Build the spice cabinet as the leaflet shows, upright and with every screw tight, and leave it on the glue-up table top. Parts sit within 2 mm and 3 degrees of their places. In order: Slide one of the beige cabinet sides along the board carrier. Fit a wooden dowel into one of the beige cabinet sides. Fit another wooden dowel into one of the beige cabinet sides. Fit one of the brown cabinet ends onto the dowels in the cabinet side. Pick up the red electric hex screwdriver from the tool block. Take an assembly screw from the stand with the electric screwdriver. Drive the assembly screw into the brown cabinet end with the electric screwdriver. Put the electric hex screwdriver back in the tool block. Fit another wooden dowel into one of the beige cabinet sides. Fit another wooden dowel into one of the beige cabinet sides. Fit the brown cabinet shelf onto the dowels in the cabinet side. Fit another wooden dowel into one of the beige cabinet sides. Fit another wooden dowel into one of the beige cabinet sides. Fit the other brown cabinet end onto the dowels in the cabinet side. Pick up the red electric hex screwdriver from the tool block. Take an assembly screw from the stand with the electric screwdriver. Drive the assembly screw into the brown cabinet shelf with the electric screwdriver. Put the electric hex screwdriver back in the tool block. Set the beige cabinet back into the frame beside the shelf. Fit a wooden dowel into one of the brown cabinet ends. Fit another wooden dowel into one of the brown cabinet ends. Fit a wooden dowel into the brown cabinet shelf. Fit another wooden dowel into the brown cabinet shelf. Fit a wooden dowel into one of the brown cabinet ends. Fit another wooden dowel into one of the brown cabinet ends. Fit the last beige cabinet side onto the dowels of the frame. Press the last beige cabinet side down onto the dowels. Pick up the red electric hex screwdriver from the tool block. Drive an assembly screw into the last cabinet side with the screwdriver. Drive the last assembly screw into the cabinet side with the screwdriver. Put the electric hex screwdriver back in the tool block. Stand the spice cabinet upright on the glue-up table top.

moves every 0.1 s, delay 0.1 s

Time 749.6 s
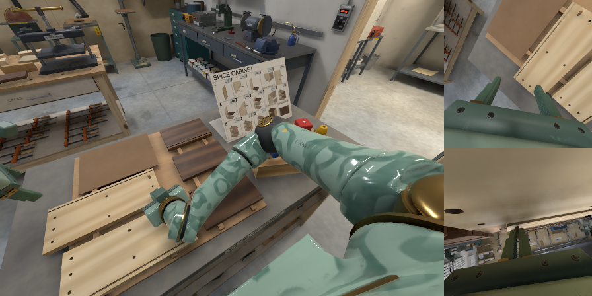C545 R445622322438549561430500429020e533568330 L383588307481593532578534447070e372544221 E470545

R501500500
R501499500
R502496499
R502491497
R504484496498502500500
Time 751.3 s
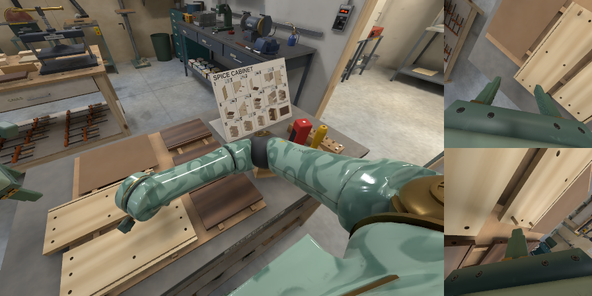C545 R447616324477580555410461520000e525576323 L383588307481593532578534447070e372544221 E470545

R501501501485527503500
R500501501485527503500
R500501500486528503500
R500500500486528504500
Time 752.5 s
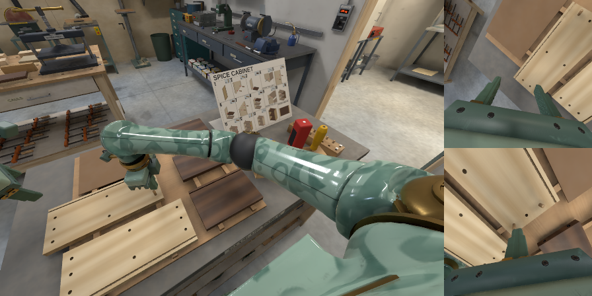C545 R446617324502600503497497600000e517572322 L383588307481593532578534447070e372544221 E470545

hold
hold
hold
hold
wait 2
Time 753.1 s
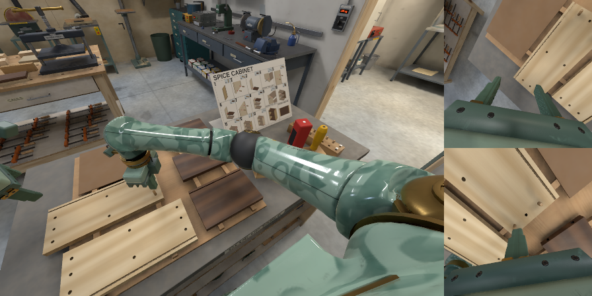C545 R446617324502600500501500600000e517572322 L383588307481593532578534447070e373544221 E470545

R500502498
R499504497500500501500
R499506496500500502500
R499508496
R500509497
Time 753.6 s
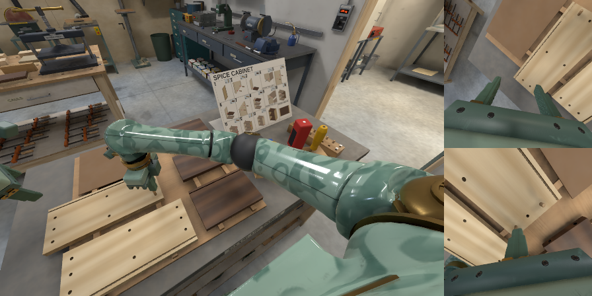C545 R445619323500600500501500600000e518574321 L383588307481593532578534447070e373544221 E470545

R500511498
R501513499
R501512499
R501511499
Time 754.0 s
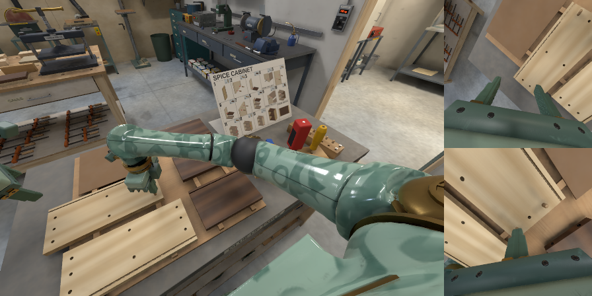C545 R445621323499600501501499600000e518575321 L383588308481593532578535447070e372544221 E470545

hold
hold
R501497499
R501486499
R500485500
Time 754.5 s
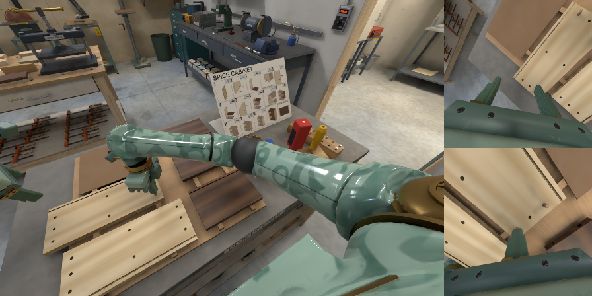C545 R445621323500600500501500600000e518574321 L383588307481593532578534447070e372544221 E470545

hold
hold
hold
R500499500
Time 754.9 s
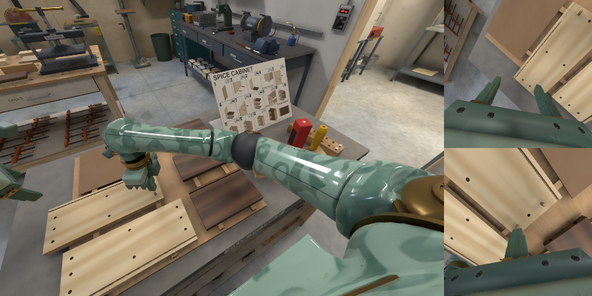C545 R445617323500600500501500600000e518572322 L383588307481593532578534447070e372544221 E470545

R500495499 L501495499
R500489499e501483502 L501489499e502493499
R501482500e502470502 L500482499e503486499
R501475500e503464501 L501476499e504480499
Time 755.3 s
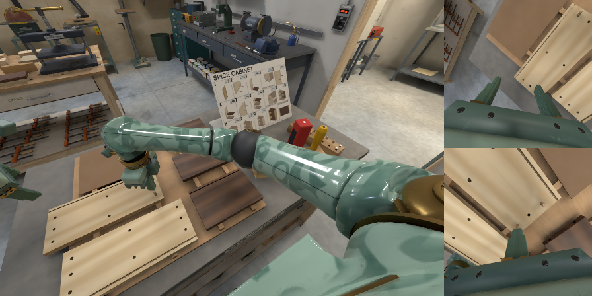C545 R445616323500600500501500600000e518570323 L383587307481593532578534447070e373544221 E470545

R501473499e502466501 L501473499e503478499
R500474500e501469500 L501474500e503479499
R500478500500500500500e501474498 L500478500e503481499
R500479500e501475498 L500480500e503481499
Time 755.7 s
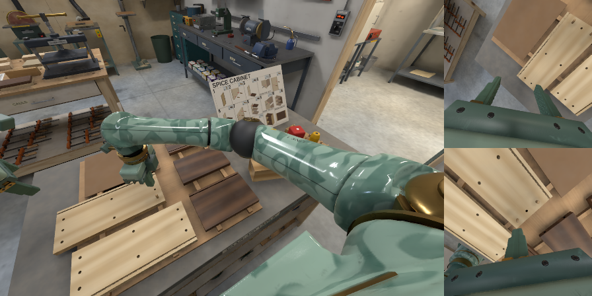C545 R444614326500600500501500600000e517565326 L382585310481593532578534447070e373544223 E470545

R500480499e501476498 L500481500e503482499
R500482499e501478497 L501482500e503482499
R500482500e501479497 L500481500e502482499
R500482500e501479498 L500481499e502483499
